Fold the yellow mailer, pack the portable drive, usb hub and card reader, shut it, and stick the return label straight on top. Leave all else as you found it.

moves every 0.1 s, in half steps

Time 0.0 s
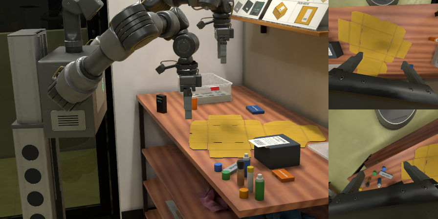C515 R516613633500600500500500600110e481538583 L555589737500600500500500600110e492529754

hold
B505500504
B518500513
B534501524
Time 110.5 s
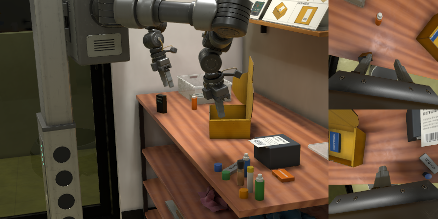C515 R548628674520596521534513407000e548535605 L502627801529596497534486407064e457537854

R500500496 L503500496
hold
hold
hold
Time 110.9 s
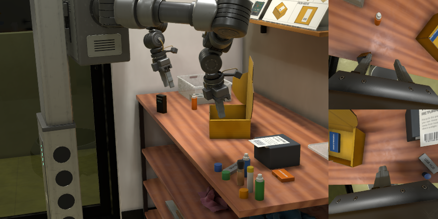C515 R548628673520596521534514407000e548535604 L502627800529596497534487407064e458537854

R502504477495494503540
R505510451489486505540
R510512422482478509540
R512514404477470513540
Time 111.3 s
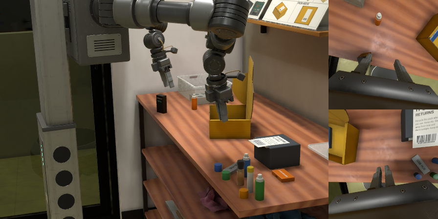C515 R549629665515598516542508409017e545534599 L502628800529596497534487407064e458537854

R512514395473464517535
R513516396472462520500e488484479
R514522398471460523500e498488496
R515528402472458524500e507496510
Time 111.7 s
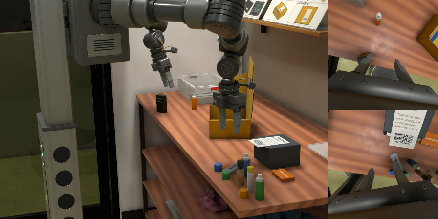C515 R552633643500600499564499423052e542532594 L502627800529596497534487407064e458537854

R511532422478464524500
R511530444484472518500
R506520471492484511500
hold
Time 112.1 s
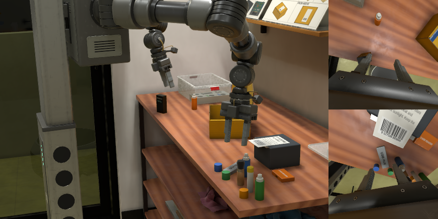C515 R554639631488598486578501438052e544533597 L503627800529596497534487407064e458537854

R498500501497500499500
hold
hold
hold
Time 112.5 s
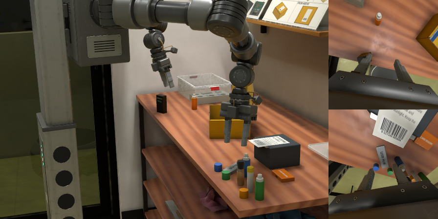C515 R554639631488598485578500438052e544533597 L502628800529596497534487407064e458537854

hold
R500500500
hold
hold
R501500502
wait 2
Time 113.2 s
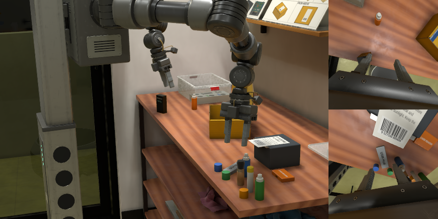C515 R554639631488598485578500438052e544534598 L502628800529596497534487407064e458537854

hold
R510494502502486499490
R521488503502470499500
R533484504503452501500
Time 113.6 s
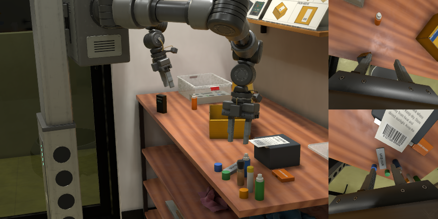C515 R557637632491598484586500449042e545533598 L502627800529596497534487407064e458537854

R538486506503442501500
R541488507502436499500
R538492506499434498500
R537500504499434498500e506504513 Le500498500
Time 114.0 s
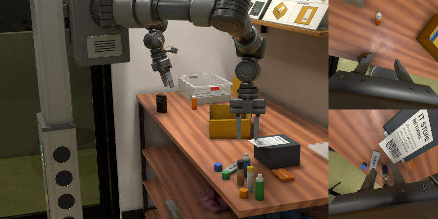C515 R565635633498598482600500492042e546530601 L502628800529596497534487407064e458537854

R538508506497436499500e506510513
R533518504498446501500
R527522505498460501500
R514516502499478498500
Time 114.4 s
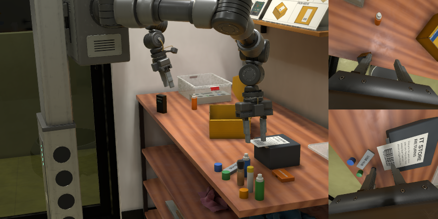C515 R571639634504598482597501526042e548533604 L502628800529596497534487407064e458537854

R505504502499492498500e500508500
hold
hold
R499500498
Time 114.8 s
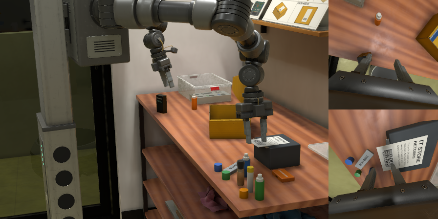C515 R572639634505598482596500528042e548534604 L502627800529596497534487407064e458537854

hold
hold
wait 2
R484494499502514499510
R470488497503530501500
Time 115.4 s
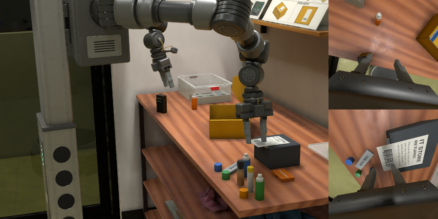C515 R571639634505598482597500525044e547534603 L502628800529596497534487407064e458537854

R460484495504548500500
R456482492504558500500
R457488489503564501500
R462494489501566502500
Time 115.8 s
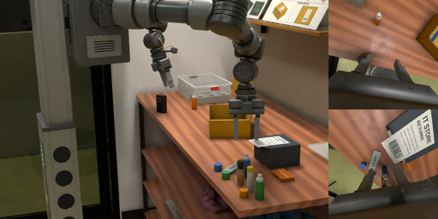C515 R562636632498599484599500487052e544533598 L502627800529596497534487407064e458537854

R464502489498566501500
R465508488496564502500
R469518490497554504500
R477522493497542504500
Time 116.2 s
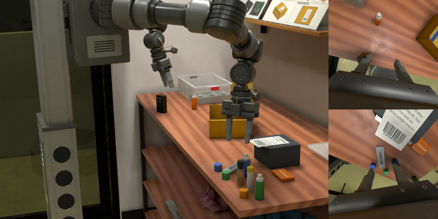C515 R555637630490598485584500445052e542536595 L502628800529596497534487407064e458537854

R488514497498522501500
hold
hold
R500500500
hold
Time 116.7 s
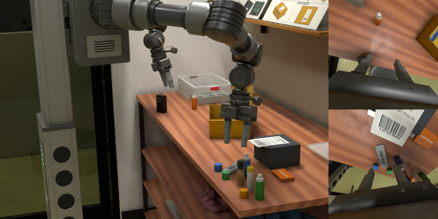C515 R554639630488598485578500438052e542537594 L502628800529596497534487407064e458537854

hold
R511494504500486500490e507486510
R523488507502470499500e508486512
R534482511502452499500e509486514
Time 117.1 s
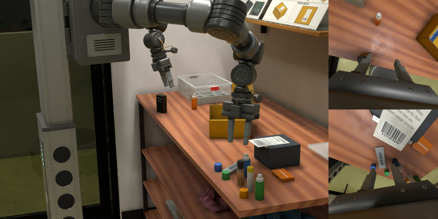C515 R557638631490598485586501449042e543535596 L502627800529596497534487407064e458537854

R538486511502442499500e513486518
R543486511502436499500
R540492510500434500500
R541498512499434498500
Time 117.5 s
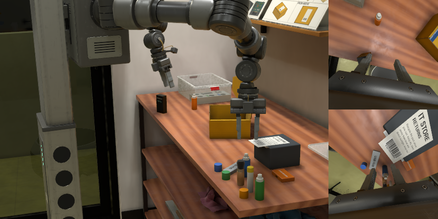C515 R565635633498598483600500492042e545533599 L503627800529596497534487407064e458537854

R538510511497436499500
R533516509497446499500
R527522505497460499500
R514516502499478498500
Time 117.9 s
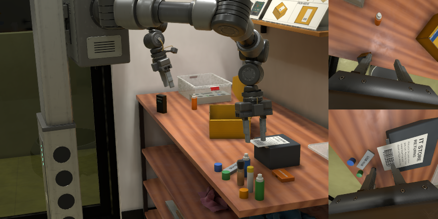C515 R571639634505598481597500526042e547534603 L502628800529596497534487407064e458537854

R505506502500492500500
hold
R500498500500500500500
R497498499500502500510
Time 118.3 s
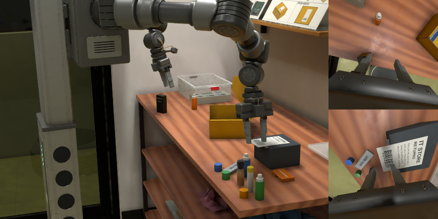C515 R572639635505598481596500528042e548534604 L502627800529596497534487407064e458537854

R485492496502514499500
R467486491502530499500
R456484487504546500500
R454484487504558500500
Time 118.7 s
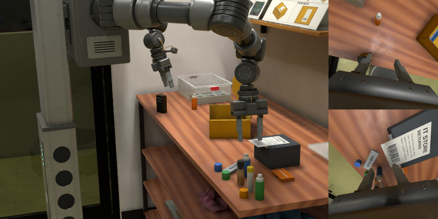C515 R565636633501599483600500504052e546534600 L502628800529596497534487407064e458537854

R456488487503564501500
R462494489501566502500
R465504492499566503500
R468510493496564502500
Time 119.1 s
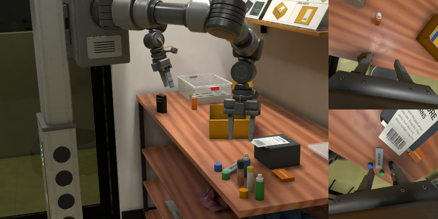C515 R557636631493599485591500459052e543534595 L502628800529596497534487407064e458537854

R473518495496554502500
R480520496496540502500e502512504
R488514497498522501500e501506502
R496506500500508500500e500500500
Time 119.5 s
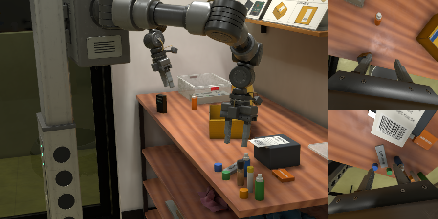C515 R554639630488598485578500438052e543537595 L502628800529596497534487407064e458537854

hold
hold
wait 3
R501498502
hold
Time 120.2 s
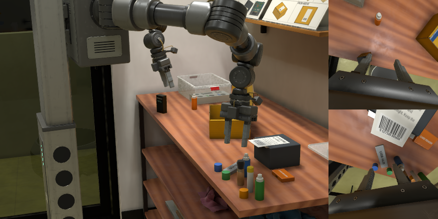C515 R554639630488598485578500438052e543537595 L502628800529596497534487407064e458537854

hold
hold
R500518500
R499536498
R497556499
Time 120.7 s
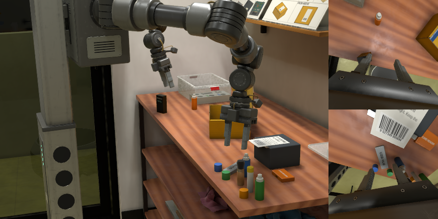C515 R554642630488598485578500438052e543539596 L502628800529596497534487407064e458537854

R498566501
R500562500
R500552500
R500538500
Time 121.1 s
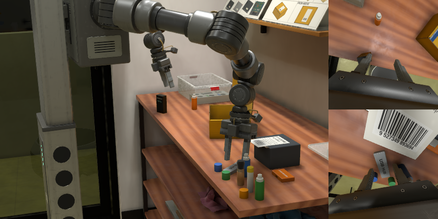C515 R554655630488598485578500438052e544546599 L502628800529596497534487407064e458537854

R500528500
R500516500
hold
hold
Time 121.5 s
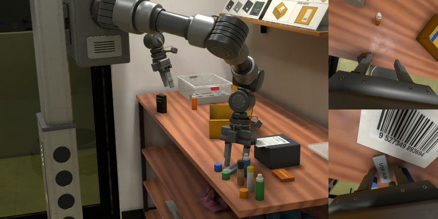C515 R554659630488598485578500438052e544549600 L502628800529596497534487407064e458537854

R498498501500500500472
hold
hold
hold
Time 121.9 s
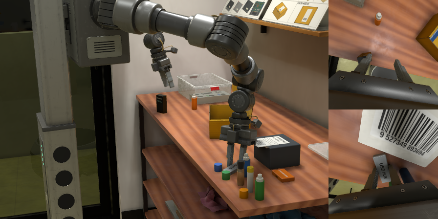C515 R554659630488598485578500438030e544549600 L502628800529596497534487407064e458537854

hold
hold
R500500500500500500492
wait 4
R500476500
R499450507500496500500
R497432541504476500500e513454509
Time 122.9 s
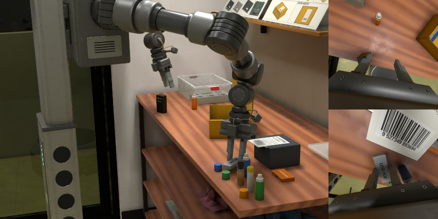C515 R554652631489598485580500440030e544546599 L503628800529596497534487407064e458537854

R492428577506452499500e524458533
R492432605508436498500e534464557
R493442616509432500500
R495454620507430501500
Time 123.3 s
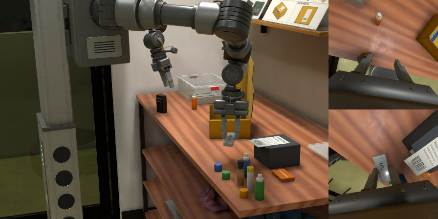C515 R552639652495599488598502480030e550538609 L502628801529596497534487407064e458537854

R495460620506432499500
R496466622505430497500
R497472625505432496500
R500476626503430496500e521478619
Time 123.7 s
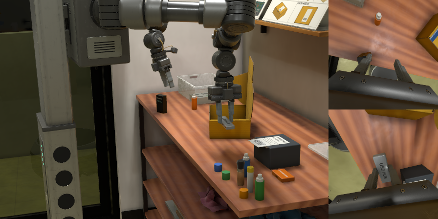C515 R551633678503599490596500529030e556535629 L502627800529596497534487407064e458537854

R502480625503432496500
R504486624500430496500
R505490628500430496500
R511496625497428495500
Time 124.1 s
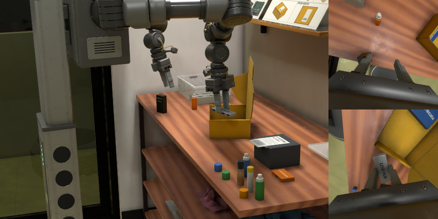C515 R552630703509599493570498571030e557532654 L502627800529596497534487407064e458537854

R515500626497426495500
R521510623497426493500
R528518615495428494500
R532524591495438494500
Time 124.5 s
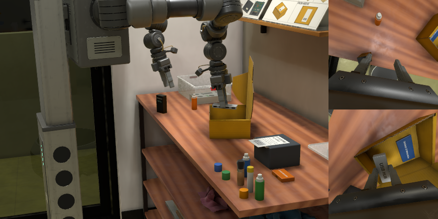C515 R556633728516599496525500597030e552532677 L502628801529596497534487407064e458537854

R533524564497452493500
R521516530498474496500
hold
R503500496
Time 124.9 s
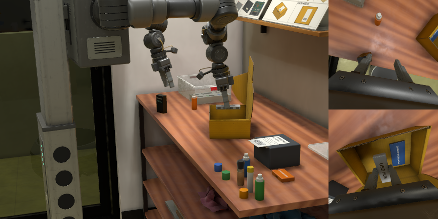C515 R560635734519598498509500600030e549534685 L502628800529596497534487407064e458537854

hold
hold
hold
hold
hold
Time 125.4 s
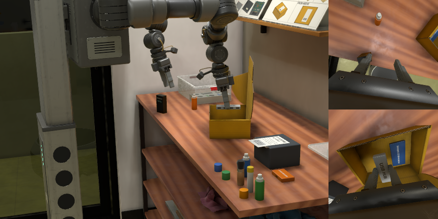C515 R560635734519598498509500600030e549534685 L502628800529596497534487407064e458537854

hold
R500498500
R503510501499498498500
R509528500
R513556498502498499500
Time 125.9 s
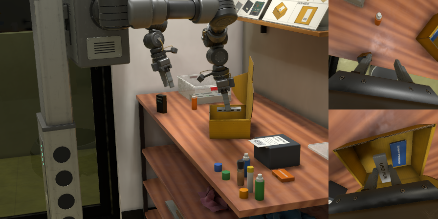C515 R561639734519598498508501600030e549536685 L502628800529596497534487407064e458537854

R513576498
R511580499
R506566499
R500546500
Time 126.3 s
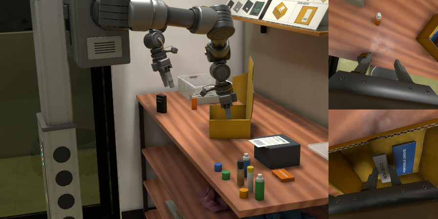C515 R563654734519598499508500600030e547547687 L503628800529596497534487407064e458537854

R498534501
R500522500500500500510
R502510499500500500508
hold
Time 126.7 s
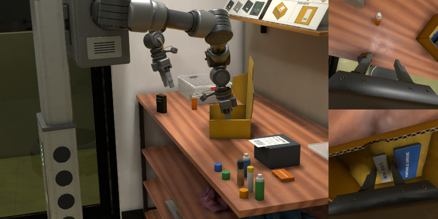C515 R563658734519598499508500600040e545551688 L502628800529596497534487407064e458537854

hold
hold
hold
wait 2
R500480500 L501500502
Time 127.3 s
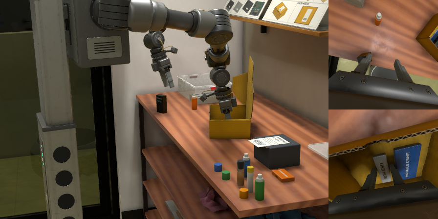C515 R563658734519598499508500600038e545551688 L502628800529596497534487407064e458537854

R498460501 L499500503
R496436500 L499500503499500498500
R491424500 L498500501
R485416501
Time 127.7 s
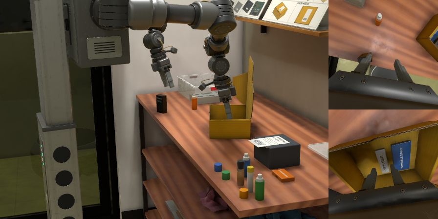C515 R561644734519598499508500600038e548542686 L502628801529596496534486407064e457538855

R479418497500504500536
R475428465507530501500
R473438433515558504500
R479448413520576506500
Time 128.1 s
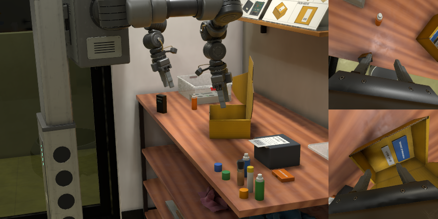C515 R556630726518598501533493594074e552531677 L502628801529596496534486407064e457538855

R487458411520580506500
R496466411519580507500
R499472414518578509500
R504478416516578510500
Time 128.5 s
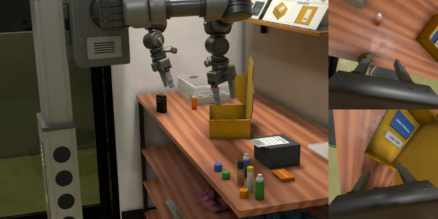C515 R556623708515599505578485560074e557529654 L502628801529596496534486407064e457538855

R510482413516580510500
R513486414516578510500
R516488413516578510500
R518490416514578511500e482500396
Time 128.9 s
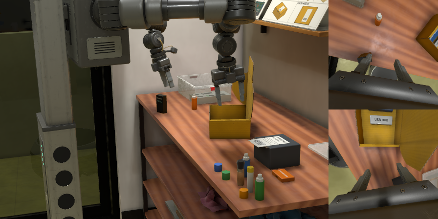C515 R559620691511599509599488508074e556530631 L502628801529596496534486407064e457538855

R520494415514578511500e476496398
R521496417513578514500e471502401
R521498417513578514500e465510404
R522502416511578515500e463510409
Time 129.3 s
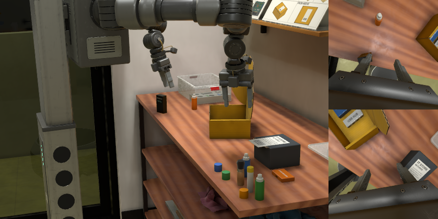C515 R563620674508599513588499453074e551530611 L502628801529596496534486407064e457538855

R526502419511576515500
R528504420510576515500
R527506421510576517500
R527508421509578518500
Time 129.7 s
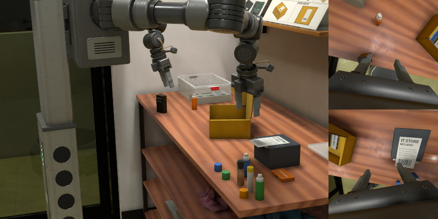C515 R569620657504598517550513414074e543532595 L502628801529596496534486407064e457538855

R529510422509576518500
R529512422509576518500
R529516422508576521500
R530518424506578522500e479508475
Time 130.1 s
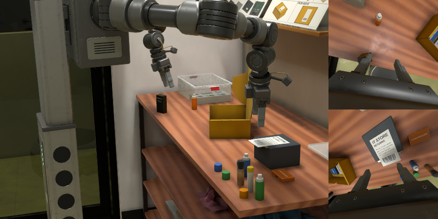C515 R575623641500598521496521402074e536535585 L502628801529596496534486407064e457538855

R531520425506578522500e484506481
R530522428506574522500
R531526430504574522500
R531530430502576523500
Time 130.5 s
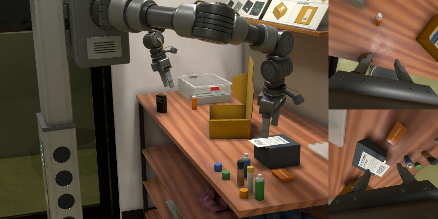C515 R582628626497597525443519420074e533537583 L502628801529596496534486407064e457538855

R530532437502574523500
R529538440501574526500
R526544443501574526500
R523542456501562521500
